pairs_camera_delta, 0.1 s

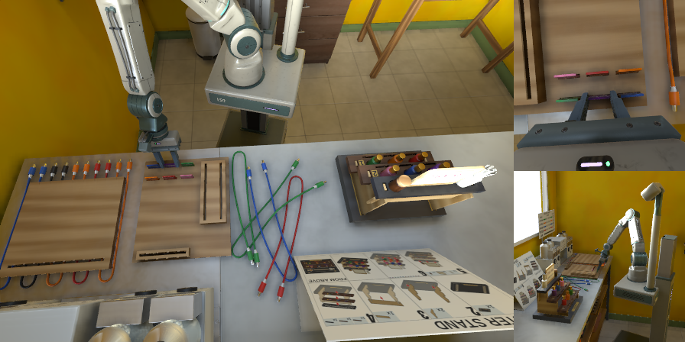R -296 -25 778, 2 70 72, -100 6 -3, 39. Base. Camera 740, 1 -40 -92

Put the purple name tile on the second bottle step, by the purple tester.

position x=+3 y=-6 z=-18 grip=-10 | base forward=+0 left=+0 turn_left=+0.0
